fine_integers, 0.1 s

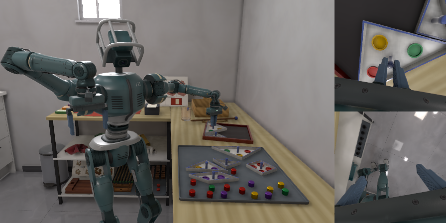R 383 -291 291, 0 0 -100, 0 -100 0, 110. L 120 654 60, 0 -1 -100, -5 -100 1, 13. Base. Camera 1216 -552 583, -78 57 -26, 59 81 1
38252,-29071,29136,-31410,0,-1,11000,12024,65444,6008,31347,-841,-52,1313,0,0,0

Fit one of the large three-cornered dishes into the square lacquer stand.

38246,-29094,29136,-31411,0,-1,11000,12007,65346,5170,31354,-841,-49,0,1,-12,0
